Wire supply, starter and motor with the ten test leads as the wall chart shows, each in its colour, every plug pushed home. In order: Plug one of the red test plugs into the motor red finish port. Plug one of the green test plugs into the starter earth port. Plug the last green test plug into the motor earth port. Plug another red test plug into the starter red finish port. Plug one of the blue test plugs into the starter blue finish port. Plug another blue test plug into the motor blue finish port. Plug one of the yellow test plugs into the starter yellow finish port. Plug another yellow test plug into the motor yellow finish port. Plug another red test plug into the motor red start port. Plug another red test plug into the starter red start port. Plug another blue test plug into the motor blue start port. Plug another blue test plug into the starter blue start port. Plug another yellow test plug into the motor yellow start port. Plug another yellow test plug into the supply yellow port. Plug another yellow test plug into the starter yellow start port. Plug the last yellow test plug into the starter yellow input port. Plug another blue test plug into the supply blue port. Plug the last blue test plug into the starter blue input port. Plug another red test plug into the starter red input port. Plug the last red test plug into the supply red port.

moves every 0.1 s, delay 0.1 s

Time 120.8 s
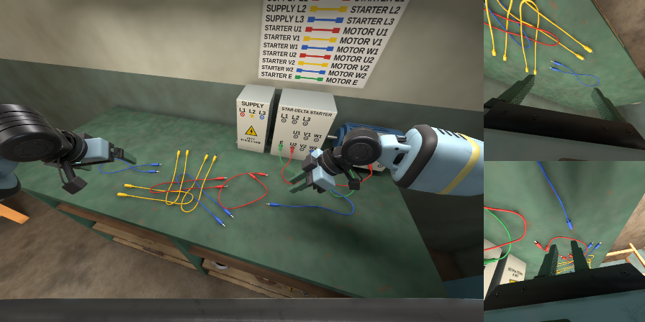C546 R539610324451587509482500402026e629551273 L406590331489586549402500479110e362561249 E500546

R498512496500494500500
R500507499
R500502500
hold
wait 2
R496506500
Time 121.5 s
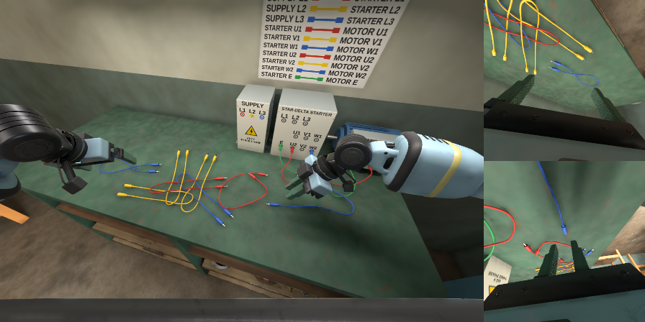C546 R537614322450587504492500400026e627554274 L406590331489586549402500479110e362561249 E500546

R493512501e494502506
R490518501
R488520501
R487523500
R487521501
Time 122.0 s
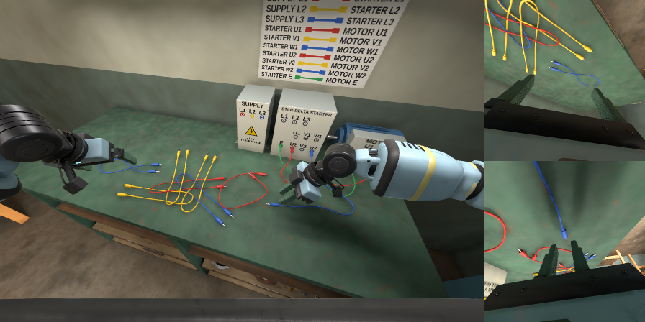C546 R532622322450587504492500400026e624556277 L406590331489587549402500479110e362561249 E500546

R490522501
R493521500
R497517500
R499511500500500500493
hold
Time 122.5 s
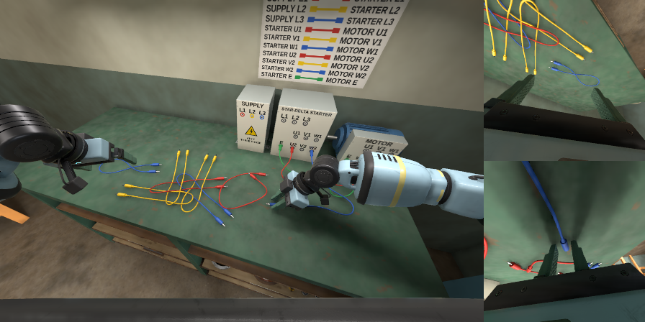C546 R528633323450587504492500400019e619563280 L406590331489586549402500479110e362561249 E500546

hold
hold
R501502499499500500481
hold
hold
hold
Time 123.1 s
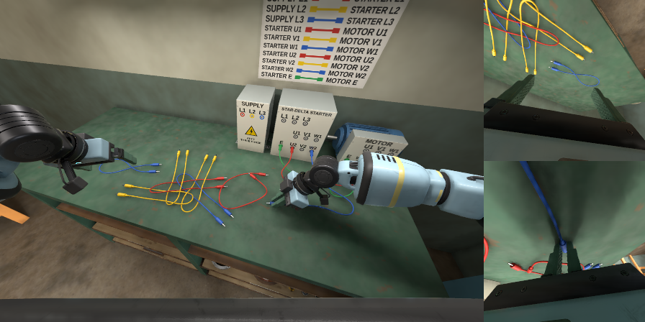C546 R528633323450586504492500400010e619563280 L406590332489587549402500479110e362561249 E500546

R500501498
R500494498e501493501
R500485499
R500470501
R500459500
R502454501500502500500
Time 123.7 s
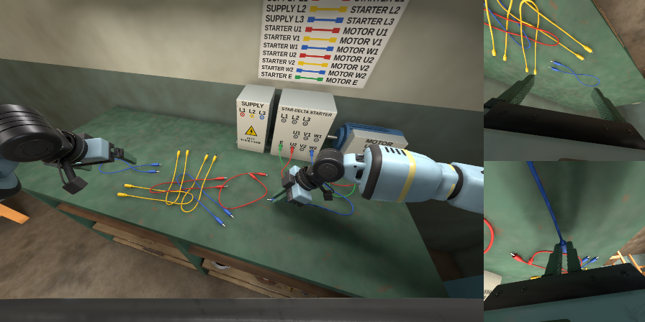C546 R529624323450587504492500400010e620559280 L406590331489586549402500479110e362561249 E500546

R508456502500505500500e509477494
R521468505500513500500
R534482508500521500500
R542494510500526500500
R545500511500528500500
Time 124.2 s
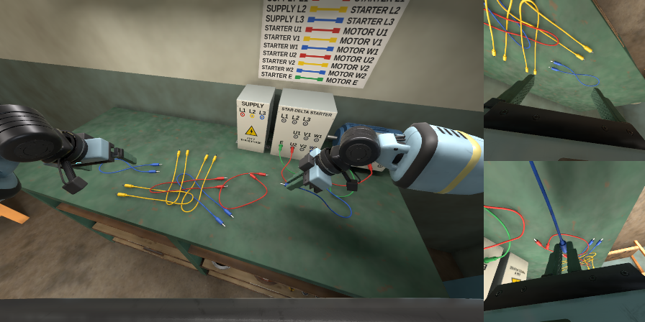C546 R542607326454587519463500407010e630549270 L406590331489586549402500479110e362561249 E500546

R545504511500528500500
R544505511500528499500
R546504511500528499500e513498477
R547504511500529500500e511497479
R546504510500529500500
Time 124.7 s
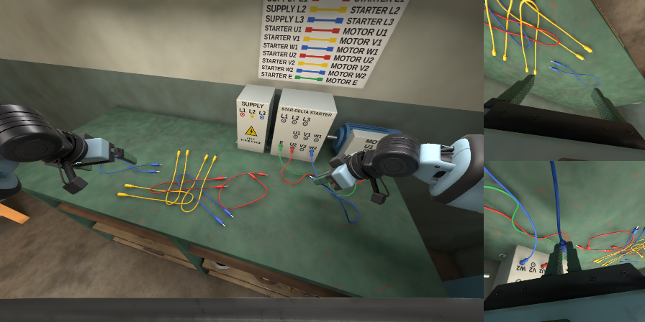C546 R564609332467586538424500434010e638550259 L406590332489586549402500479110e362561249 E500546

R546505510499529499500
R546503510499529499500
R547504510500528499500
R546504510500528500500
R544504510500528500500
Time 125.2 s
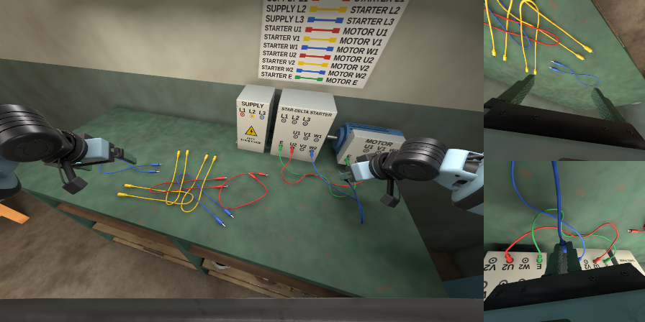C546 R592611338494587549401500488010e642550250 L406590332489586549402500479110e362561249 E500546

R543505512500526499500
R541507516500523499500e497499507
R531511521500517500500
R521512524500510500500
R512510520
